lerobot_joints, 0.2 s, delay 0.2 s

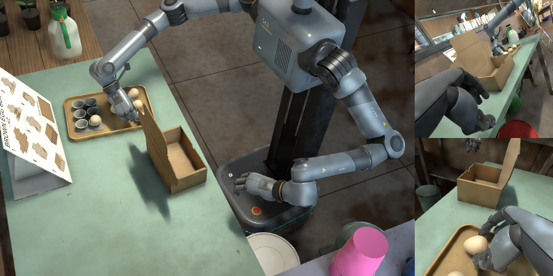R joints 60 46 -66 57 122 -79 -59, 573 -209 815, -42 3 -91, 18 98 -5, 17, tips 16 23 123, 26 70 125, 6 44 68, -13 40 60. L joints -23 49 20 123 102 -68 -44, 408 315 891, 6 -38 -92, -63 71 -33, 31, tips 17 -23 124, 26 -71 125, 6 -70 124, -15 -71 121. Torso joints 645. Base. Camera 962 914 2080, -35 -54 -76, -87 49 4
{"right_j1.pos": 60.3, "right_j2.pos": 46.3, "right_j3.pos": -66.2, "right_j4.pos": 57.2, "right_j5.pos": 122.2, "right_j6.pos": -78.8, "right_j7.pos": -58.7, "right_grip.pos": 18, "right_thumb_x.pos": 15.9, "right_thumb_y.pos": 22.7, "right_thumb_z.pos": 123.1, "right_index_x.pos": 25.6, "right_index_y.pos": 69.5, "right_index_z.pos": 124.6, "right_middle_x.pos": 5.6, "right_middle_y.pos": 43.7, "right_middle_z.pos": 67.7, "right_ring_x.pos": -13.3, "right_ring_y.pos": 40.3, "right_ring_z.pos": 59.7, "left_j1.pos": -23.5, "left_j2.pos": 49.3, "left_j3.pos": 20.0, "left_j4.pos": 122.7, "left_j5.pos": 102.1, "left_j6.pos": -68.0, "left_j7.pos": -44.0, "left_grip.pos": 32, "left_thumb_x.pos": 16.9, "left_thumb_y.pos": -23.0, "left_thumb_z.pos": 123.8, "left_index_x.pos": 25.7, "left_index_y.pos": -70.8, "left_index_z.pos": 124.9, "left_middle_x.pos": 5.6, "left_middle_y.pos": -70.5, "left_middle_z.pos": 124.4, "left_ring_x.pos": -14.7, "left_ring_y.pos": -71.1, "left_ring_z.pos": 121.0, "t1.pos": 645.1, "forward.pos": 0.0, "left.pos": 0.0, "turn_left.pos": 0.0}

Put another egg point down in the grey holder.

{"right_j1.pos": 61.8, "right_j2.pos": 58.2, "right_j3.pos": -65.9, "right_j4.pos": 74.3, "right_j5.pos": 121.5, "right_j6.pos": -68.3, "right_j7.pos": -58.0, "right_grip.pos": 2, "right_thumb_x.pos": 17.5, "right_thumb_y.pos": 31.9, "right_thumb_z.pos": 121.3, "right_index_x.pos": 24.6, "right_index_y.pos": 60.2, "right_index_z.pos": 122.5, "right_middle_x.pos": 5.6, "right_middle_y.pos": 44.2, "right_middle_z.pos": 64.5, "right_ring_x.pos": -13.3, "right_ring_y.pos": 41.6, "right_ring_z.pos": 56.9, "left_j1.pos": -23.4, "left_j2.pos": 49.4, "left_j3.pos": 20.1, "left_j4.pos": 122.7, "left_j5.pos": 102.1, "left_j6.pos": -68.0, "left_j7.pos": -43.8, "left_grip.pos": 32, "left_thumb_x.pos": 17.0, "left_thumb_y.pos": -23.5, "left_thumb_z.pos": 123.0, "left_index_x.pos": 25.6, "left_index_y.pos": -70.9, "left_index_z.pos": 124.9, "left_middle_x.pos": 5.6, "left_middle_y.pos": -70.5, "left_middle_z.pos": 124.4, "left_ring_x.pos": -14.5, "left_ring_y.pos": -71.4, "left_ring_z.pos": 121.2, "t1.pos": 643.6, "forward.pos": 0.0, "left.pos": 0.0, "turn_left.pos": 0.0}
